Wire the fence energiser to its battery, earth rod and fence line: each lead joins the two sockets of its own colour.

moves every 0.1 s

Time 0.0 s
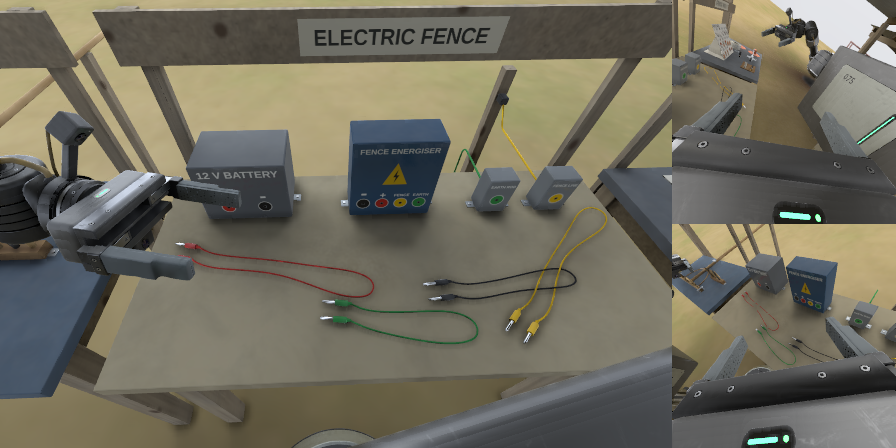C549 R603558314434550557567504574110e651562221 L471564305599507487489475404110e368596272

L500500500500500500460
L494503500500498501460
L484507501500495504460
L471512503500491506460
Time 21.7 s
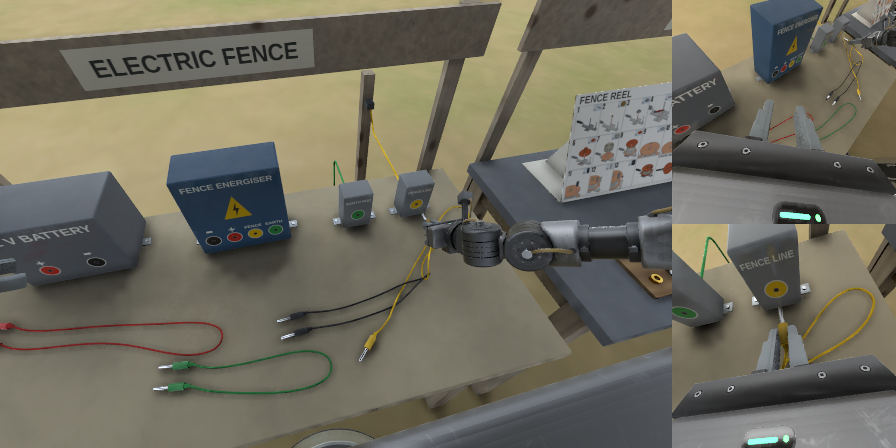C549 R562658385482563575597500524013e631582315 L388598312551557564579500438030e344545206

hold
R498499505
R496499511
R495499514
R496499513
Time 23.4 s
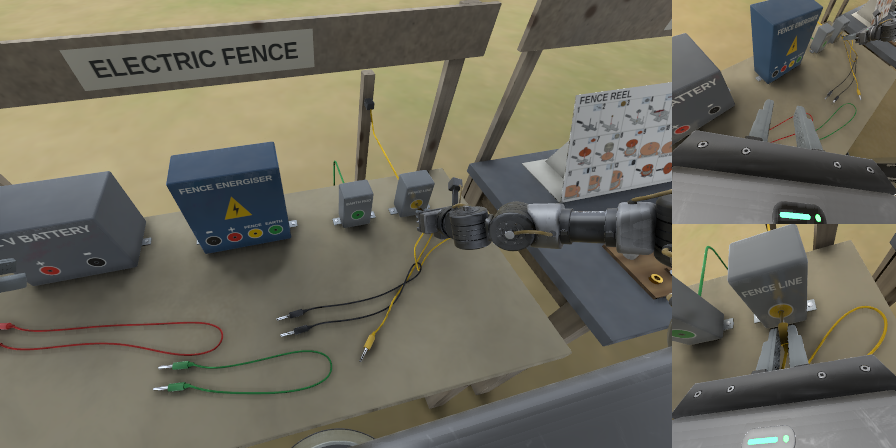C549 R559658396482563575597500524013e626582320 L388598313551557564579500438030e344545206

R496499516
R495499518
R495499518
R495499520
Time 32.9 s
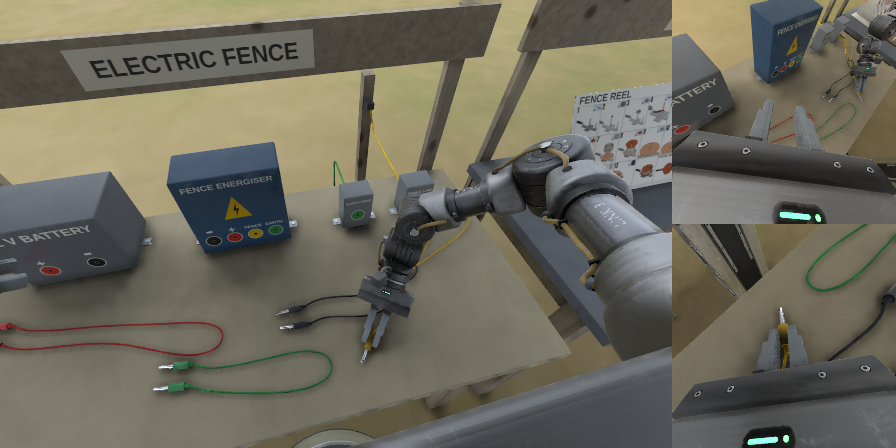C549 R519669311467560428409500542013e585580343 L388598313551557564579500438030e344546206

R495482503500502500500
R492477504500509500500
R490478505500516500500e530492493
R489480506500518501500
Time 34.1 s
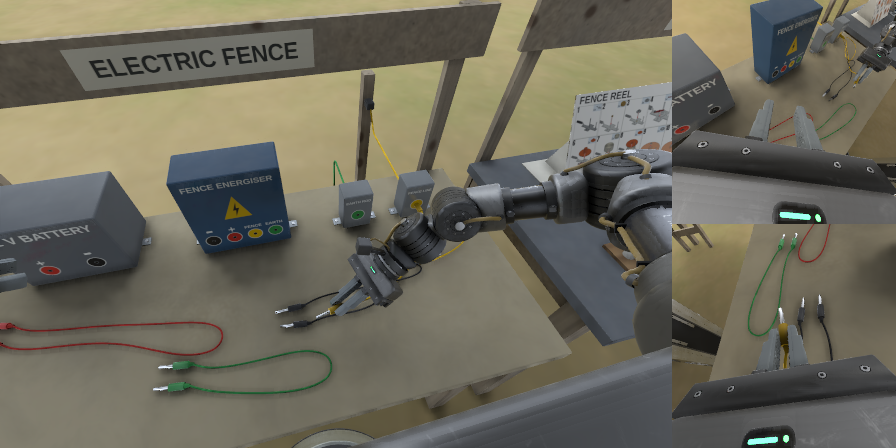C549 R500649323428561467459500591013e607579335 L388598313551557564579500438030e344545206

R480498514500519500500
R479500514500519500500
R479500513501519500500
R480500513501519500500
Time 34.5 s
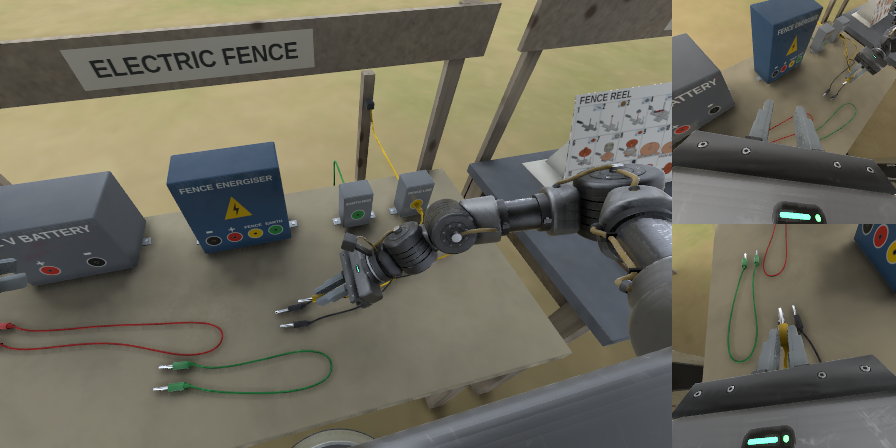C549 R491649329422561489486500599013e605584334 L388598313551557564579500438030e344545206

R480499514500519500500
R480499514500519501500e488512501
R481500514500519500500
R481500513500519500500
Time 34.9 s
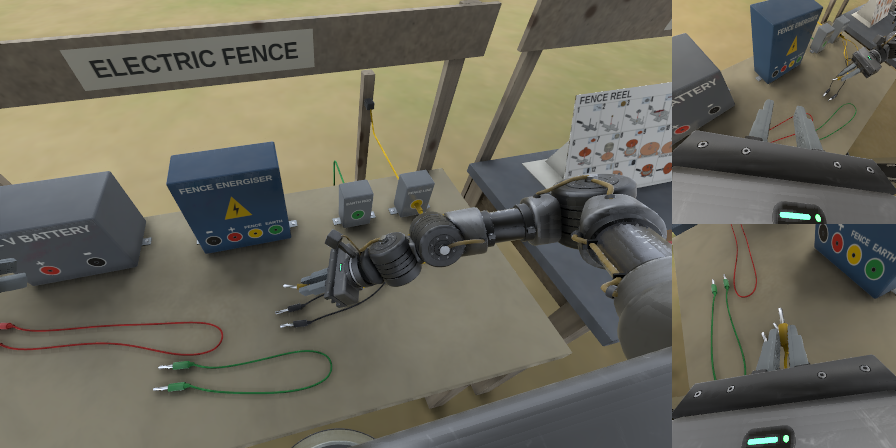C549 R483649335421561511514501599013e600590335 L388598313551557564579500438030e344545206

R481500513501519500500
R481500513501519500500
R482499514500519500500
R483500513500519500500
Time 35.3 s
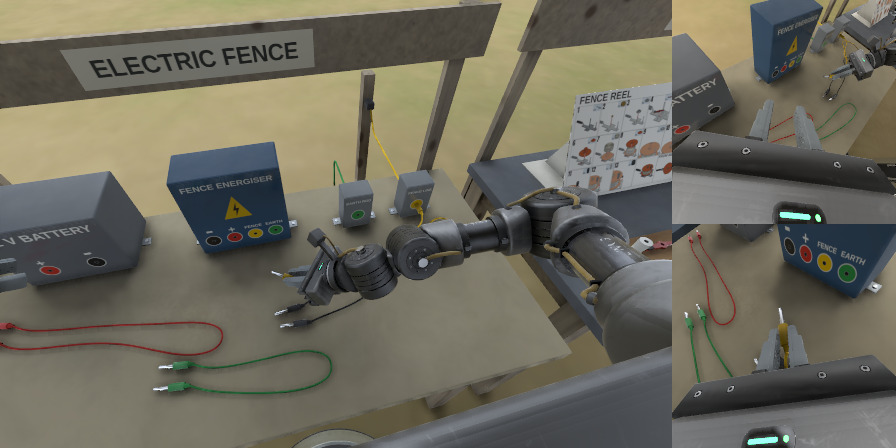C549 R475649340427561532540500591013e591596335 L388598313551557564579500438030e344545206

R482499514500519500500
R482500513500519500500
R482500513501519500500
R483500513501519500500e465513498
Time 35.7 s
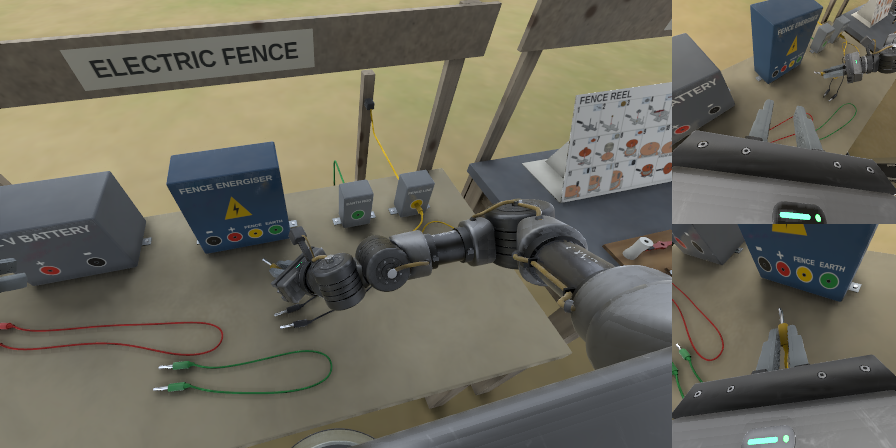C549 R467649346439561551564500577013e578603334 L388598313551557564579500438030e344545206

R483500513500519500500e463511497
R484500513500519500500
R484501513500519500500
R485503513500519500500
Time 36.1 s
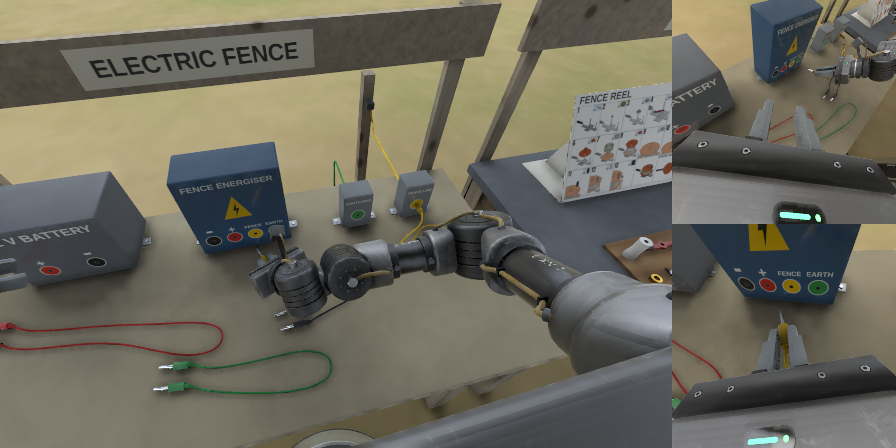C549 R460649352455561566583501556013e563608332 L388598313551557564579500438030e344545206

R485504514500519500500
R487506514501519499500
R489508514501519500500
R491510514500515500500
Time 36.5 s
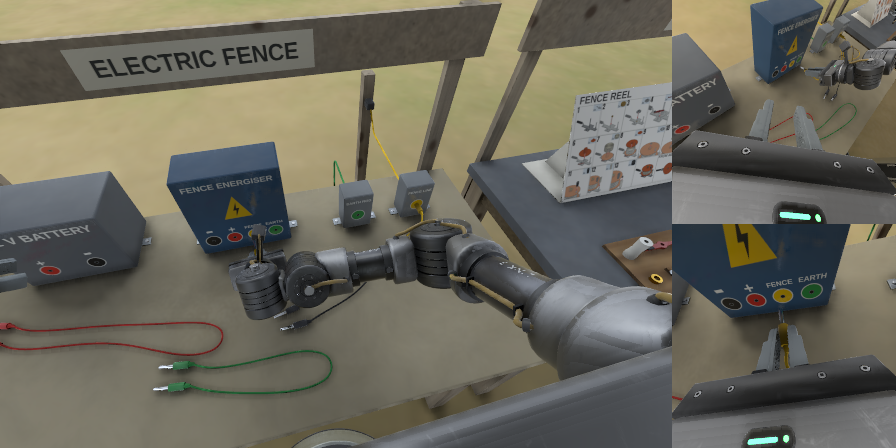C549 R455653358475560576595500531013e547609329 L388598313551557564579500438030e344545206

R493513513500511500500
R495514511500506500500
R497512509
R499507505
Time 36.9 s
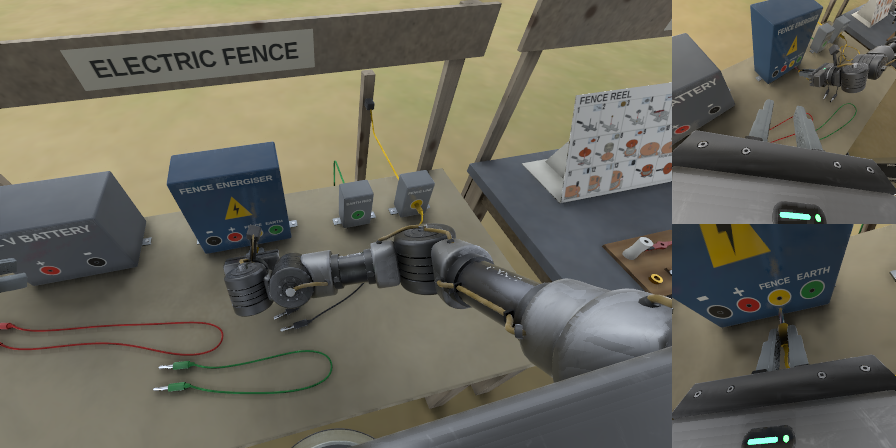C549 R453658362481561577597500524013e540610327 L388598313551557564579500438030e344545206

R500503501
hold
hold
R500499505
R499498510
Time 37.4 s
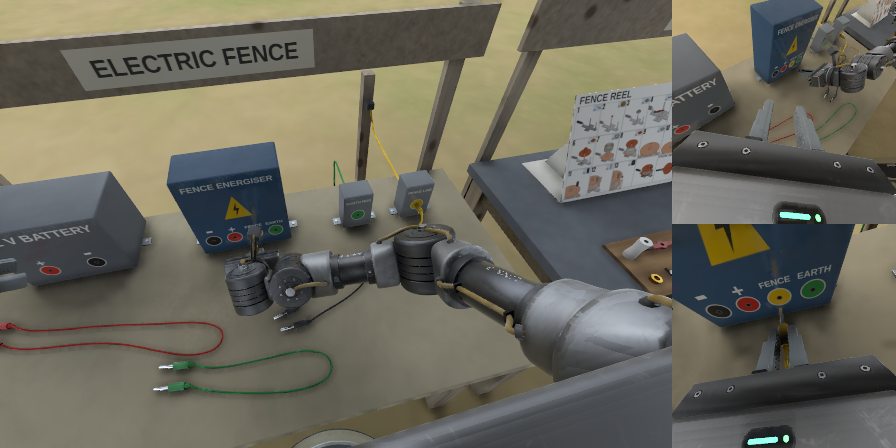C549 R453658363481561577597500524013e540610327 L388598313551557564579500438030e344545206

R498499511
R498500510
R498499509
R498499509
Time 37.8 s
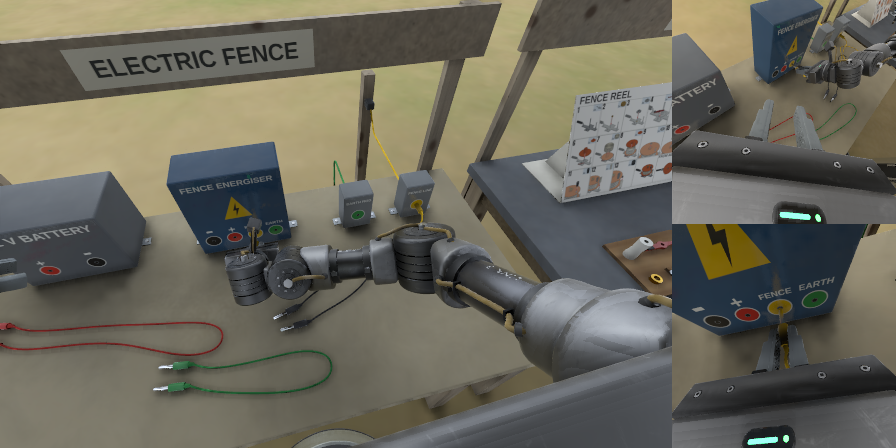C549 R452658368481561577597500524013e539610327 L388598313551557564579500438030e344545206

R499500506
hold
hold
hold
R499500506
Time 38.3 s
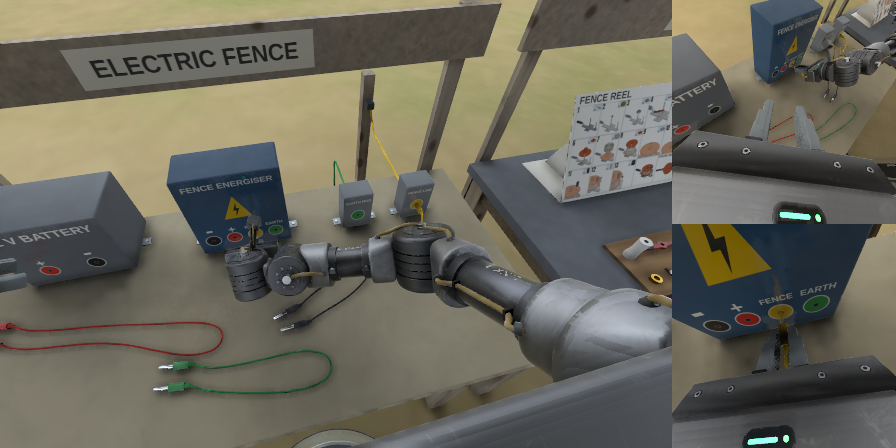C549 R452658369481561577597500524013e539609327 L388598313551557564579500438030e344545206

R497500513
R496500516
R496500517
R496500517
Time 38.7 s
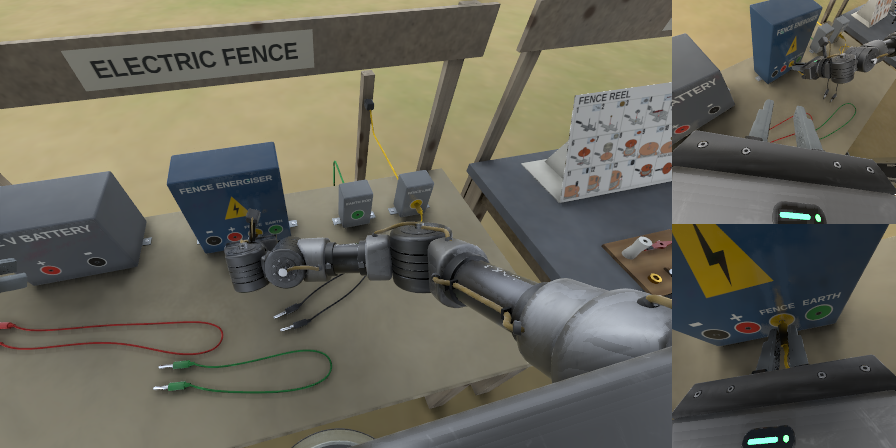C549 R451658373481561577597500524013e537609328 L388598313551557565579500438030e344546206

R496500517
R497500513
hold
hold
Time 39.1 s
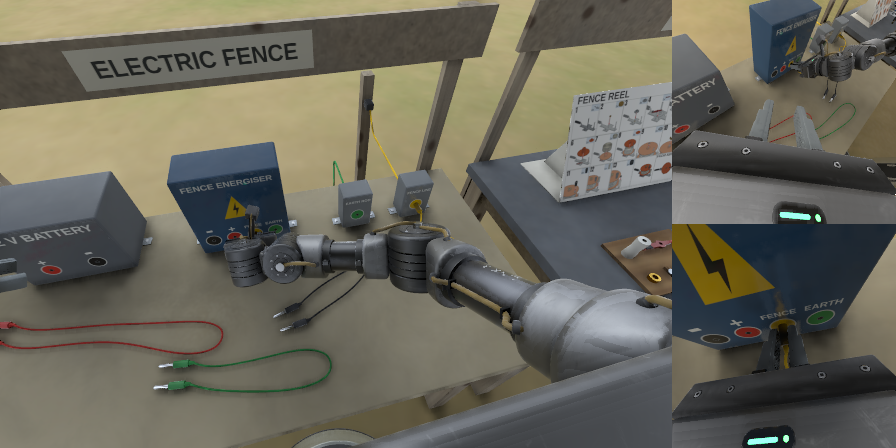C549 R450658376481562576597500524013e536609328 L387598313550557565579500438030e344546207

hold
R499500506
R500500500
R501500498
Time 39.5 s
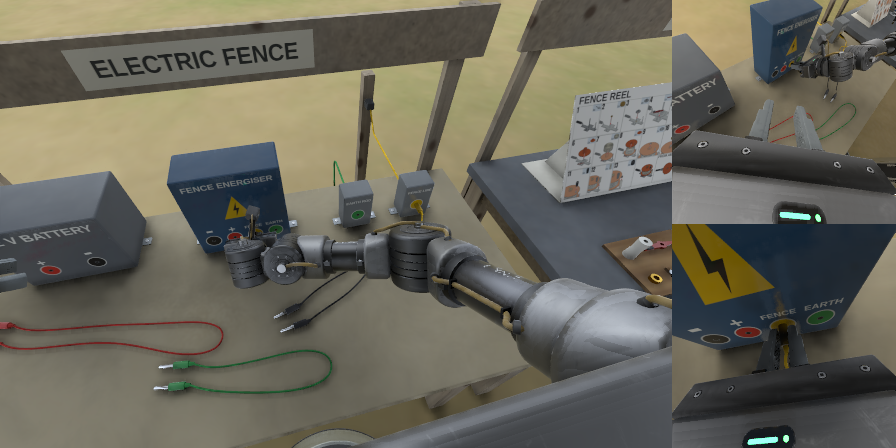C549 R450658375481561577597500524013e537609327 L388598313551557564579500438030e344545206

hold
hold
L501499499
R501499498
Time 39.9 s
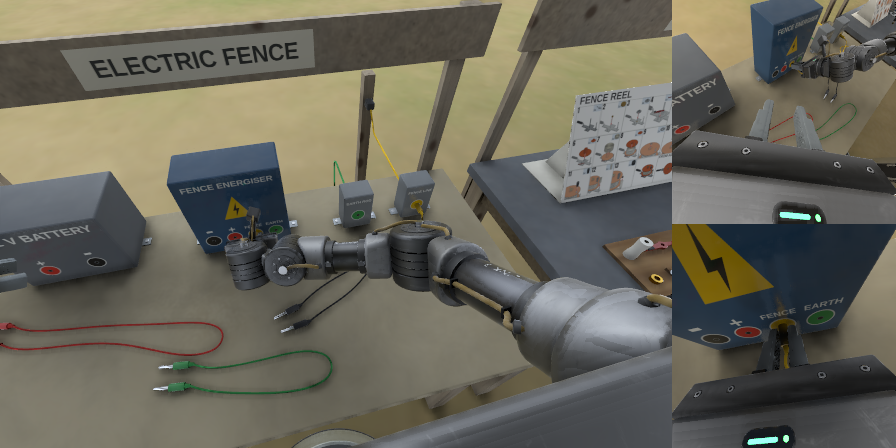C549 R451658375481561577597500524013e537608327 L388598313551557564579500438030e344546206

hold
hold
hold
R501499499
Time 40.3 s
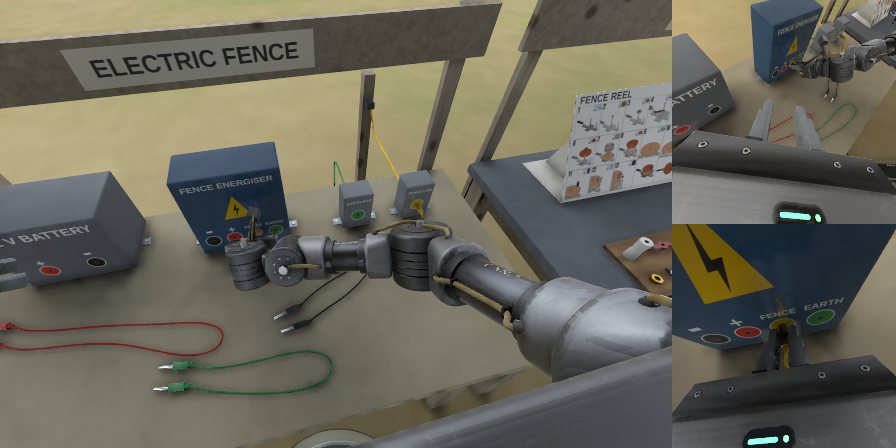C549 R451658374481561577597500524013e537608327 L388598313551557564579500438030e345546205

hold
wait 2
R501500500500500500500
hold
hold
